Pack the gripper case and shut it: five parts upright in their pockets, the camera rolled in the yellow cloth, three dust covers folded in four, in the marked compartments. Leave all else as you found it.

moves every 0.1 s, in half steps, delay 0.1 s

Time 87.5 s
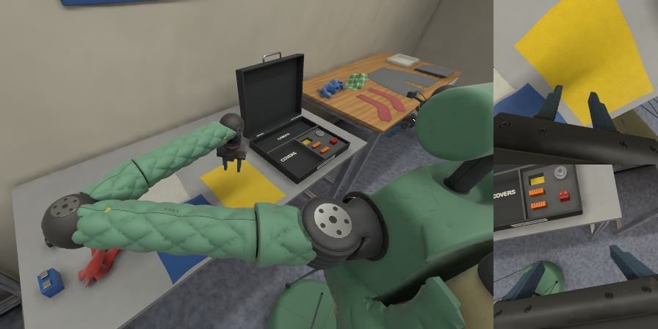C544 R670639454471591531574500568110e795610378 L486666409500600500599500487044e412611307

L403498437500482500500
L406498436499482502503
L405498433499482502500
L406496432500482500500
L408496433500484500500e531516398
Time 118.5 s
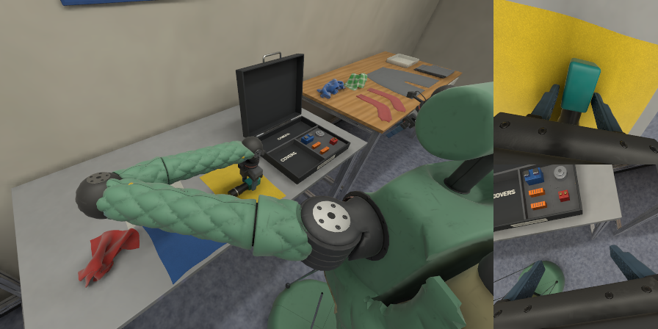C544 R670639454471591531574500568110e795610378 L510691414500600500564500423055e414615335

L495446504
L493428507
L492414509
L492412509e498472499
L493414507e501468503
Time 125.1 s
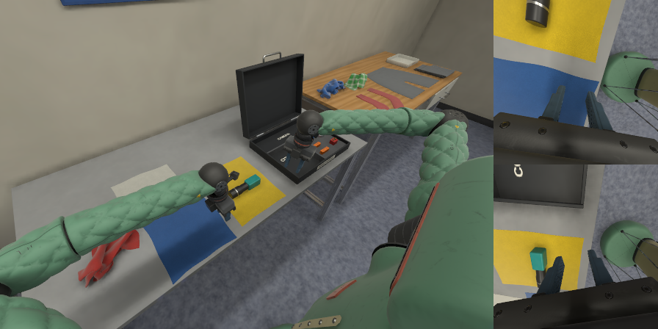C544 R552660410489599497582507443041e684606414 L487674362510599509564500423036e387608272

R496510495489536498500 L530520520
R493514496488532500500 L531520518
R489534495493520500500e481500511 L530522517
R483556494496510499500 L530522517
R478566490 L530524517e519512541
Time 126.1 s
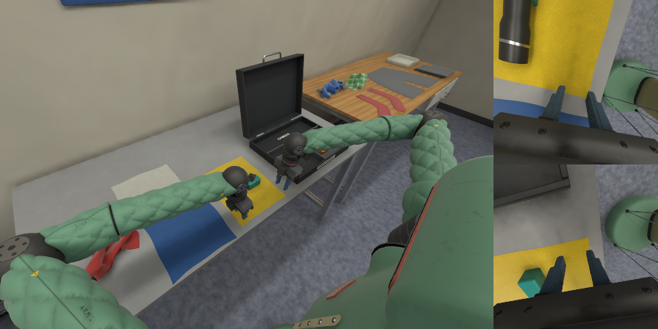C544 R544686407489599491564499423036e674610420 L502687373511599509564500423036e397616292

R494512494 L507502500
hold
L501496498
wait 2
R499496497
R498496496 L498496496
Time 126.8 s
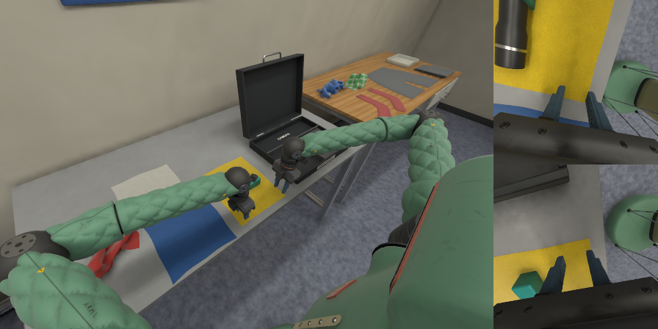C544 R543688406489599491564500423036e673610421 L503688373511599509564500423036e397616293

R496494495
L499498494
L501498496
hold
hold
R499502497 L499502497
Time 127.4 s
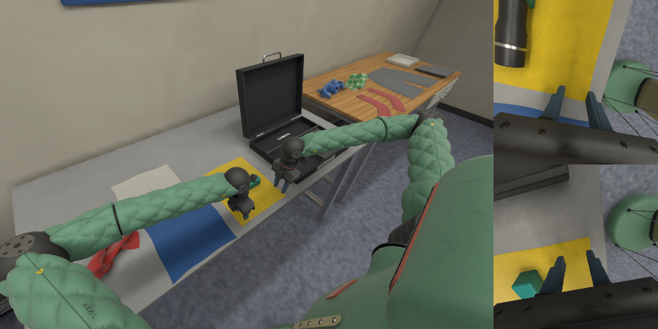C544 R543687406489599491564500423036e672610421 L503688373511599509564500423036e397616293

R499508497 L499508497
R499516497 L499516497
R499522497503500499500 L499522497
R499520497 L499520497
R501514496 L499514497
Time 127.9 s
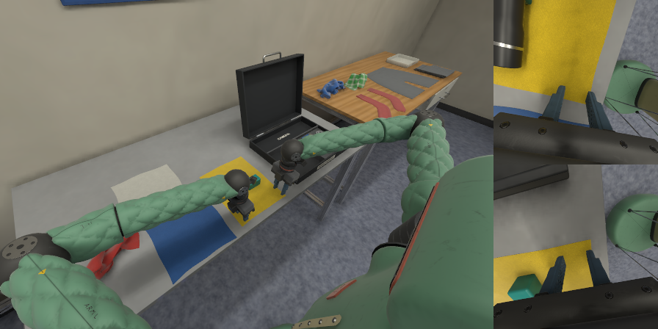C544 R543691406489599491564500423036e672611422 L503691373511599509564500423036e397619293

R501510498 L499510497
R501508498 L499508497
R499504497 L501504498
hold
L499500497
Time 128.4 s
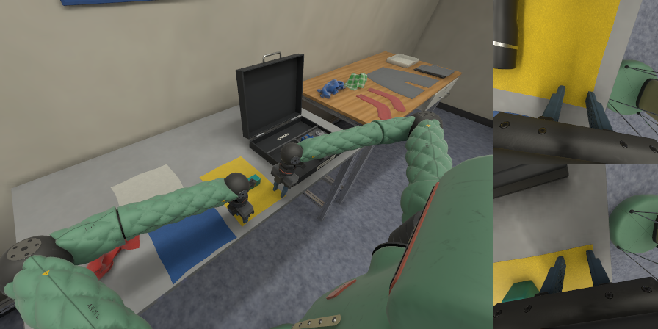C544 R543694406489599492564500423036e671612422 L503694373511599509564500423036e397621293

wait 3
R499502497
R499502497500500500495 L499500497500500500495
R498502499 L498502499
R497502501500500500490 L497502501500500500490
R496502502 L496500502
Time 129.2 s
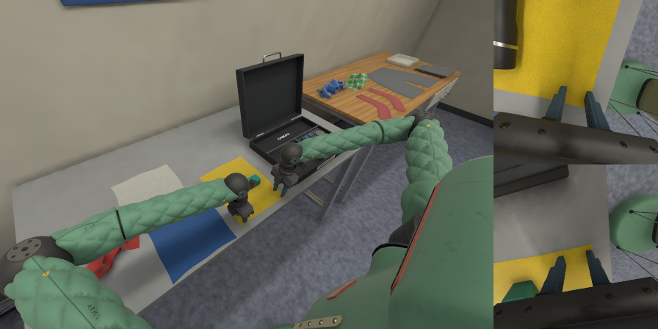C544 R543694406490599492564500423026e671612422 L502695373511599509564500423026e397621293

R496502502500500500495 L496500502500500500495
R496502502 L496502502
R496502502500500500494 L496502502500500500495
R494502501 L496500502
R494502501502500501495 L496500502500498500495
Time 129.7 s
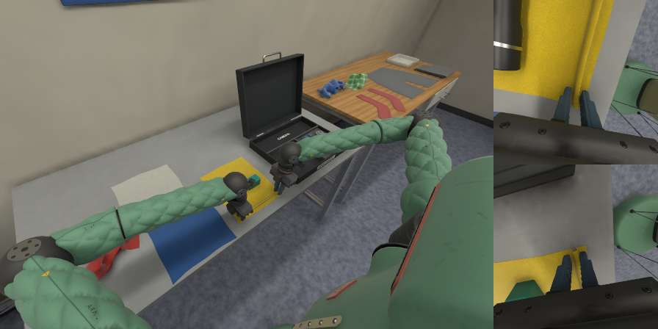C544 R542694407490599491563500423015e670612423 L502695374511599509563500423016e397621293

R496502502 L496502502
R497502501500500500497 L496500502502500501497
R497502501 L496500502
R496502502 L496502502
R496502502 L496502502
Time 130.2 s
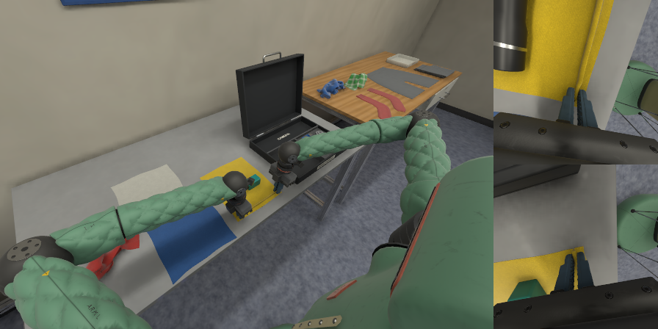C544 R541694408490599492563500423007e669612423 L501695375511599509564500423007e397621293

R496502502 L496500502
hold
L498502499500500500500
hold
hold
R498498499 L498496499498500499500
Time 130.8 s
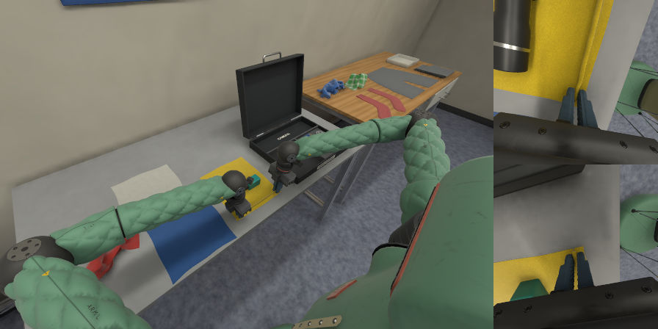C544 R540694409490599492563500423007e669612423 L500695376511599509564500423007e397621293

R497492501498500499500 L497490501
R496480502495500497500 L496478502496500495500
R493468503493500496500 L496468502494500494500
R491462503493500493500e475482512 L494464506493500493500
R491464506491500492500 L493464507491500492500
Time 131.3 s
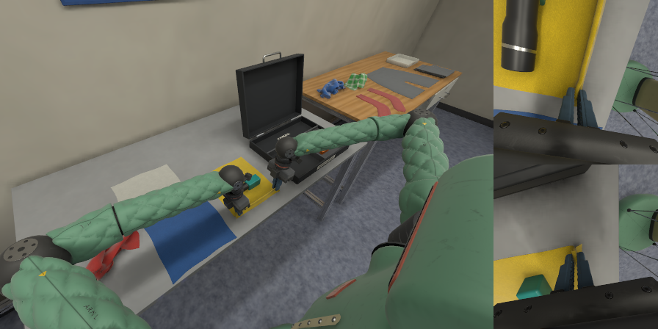C544 R539690410493599487563494423007e666610424 L499689377515599504564494423007e397619292

R490466508486500489500 L492466509486500489500
R489470510483500486500 L491470511483500486500
R487470513480500482500 L489472514481500485500
R487474513480498482500 L487474513479500484500
R487476513480500482500 L487476513480500482500
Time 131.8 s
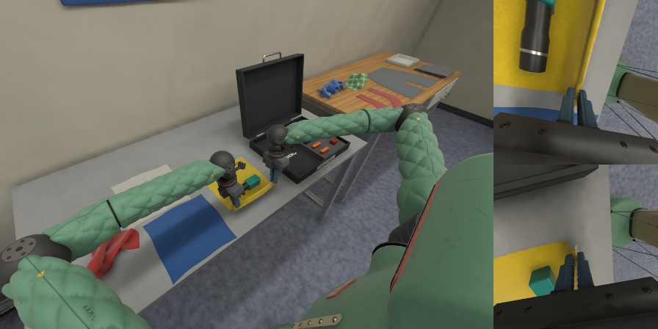C544 R536682414505596472562475425007e657607428 L496682381526596489562475426007e397620293

R487478513479500484500 L487480513480500482500
R486480515479500484500 L486482515480500482500
R485484516482500484500e442496519 L485484516479500484500
R485484516482500484500e440494518 L484484518479500484500
R485486516480500482500 L485486516482500484500
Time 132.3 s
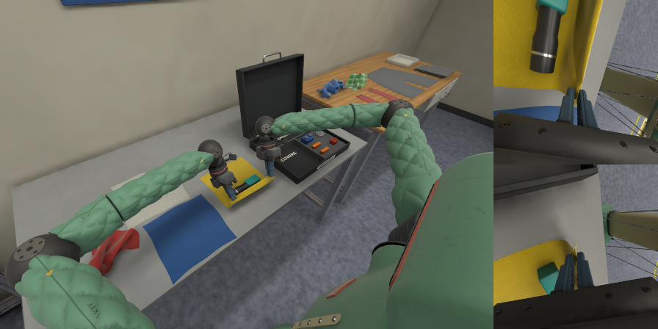C544 R532678418519588456556453432007e646605432 L492678386540587472556452432007e399624296

R482488517480500482500 L485490516482500484500
R481490519480500482500 L482492517481500485500
R482494520481500485500 L482494520479500484500
R484500518481500485500 L484498518480500482500
R484504518480500482495 L484504518480500482500
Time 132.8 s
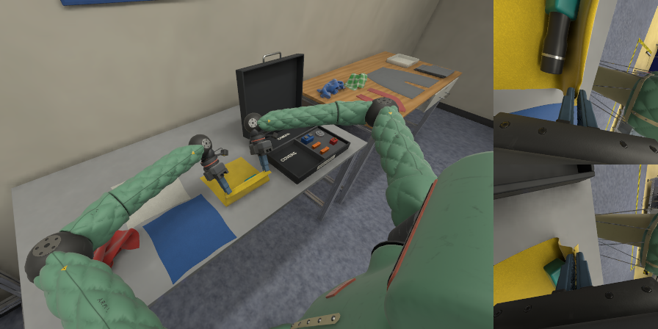C544 R528677424531574440548434442005e633607436 L488677391553574458547433443007e403630300

R483508515482498484500 L483508515481500485500
R487512513482500484500e434518510 L487512513483500486500
R491512511484500485500 L491514511483500486500e526530529
R493510507488500490500 L493510507486500489500
R495504504492500495500 L495504504493500493500
